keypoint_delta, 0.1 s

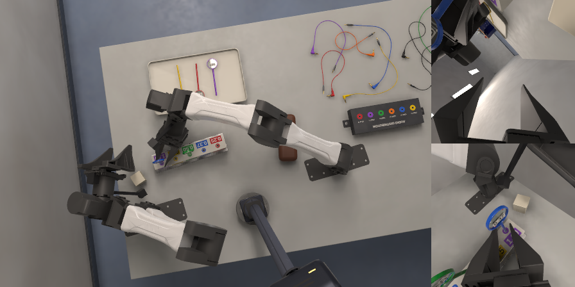R -164 1249 106, -29 65 -71, -93 1 38, 26. L -279 1200 135, 5 14 99, -82 57 -4, 75. Camera 1315, 0 99 13, 100 0 0

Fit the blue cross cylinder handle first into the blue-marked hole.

R500500500488499504511499495
